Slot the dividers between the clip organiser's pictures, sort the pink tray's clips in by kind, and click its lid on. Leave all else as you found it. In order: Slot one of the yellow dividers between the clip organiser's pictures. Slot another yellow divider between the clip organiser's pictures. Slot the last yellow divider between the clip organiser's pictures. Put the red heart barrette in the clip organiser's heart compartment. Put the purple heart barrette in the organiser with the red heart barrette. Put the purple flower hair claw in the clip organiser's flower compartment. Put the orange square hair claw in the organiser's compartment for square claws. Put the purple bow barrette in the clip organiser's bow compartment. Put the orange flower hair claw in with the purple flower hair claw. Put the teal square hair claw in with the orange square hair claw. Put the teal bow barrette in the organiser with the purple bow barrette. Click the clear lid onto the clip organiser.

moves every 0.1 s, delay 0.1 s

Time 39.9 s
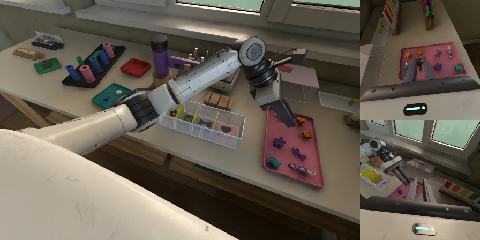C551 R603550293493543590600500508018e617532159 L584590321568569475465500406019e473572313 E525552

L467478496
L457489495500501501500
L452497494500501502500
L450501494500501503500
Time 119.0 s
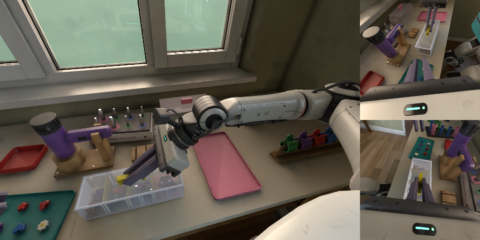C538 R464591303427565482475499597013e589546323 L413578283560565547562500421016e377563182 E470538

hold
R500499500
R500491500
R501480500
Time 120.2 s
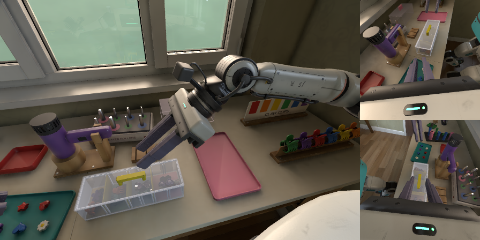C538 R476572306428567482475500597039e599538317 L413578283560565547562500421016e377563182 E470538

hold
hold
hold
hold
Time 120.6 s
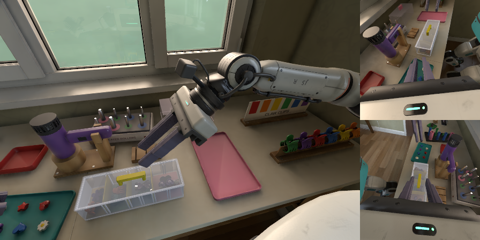C538 R477571306428567482475500597039e599538317 L413578283560565547562500421016e377563182 E470538

hold
hold
hold
hold
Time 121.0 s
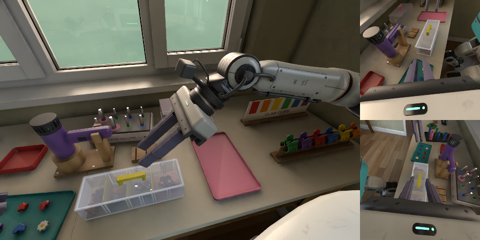C538 R477571306428567482475500597039e599538317 L413578283560565547562500421016e377563182 E470538

done
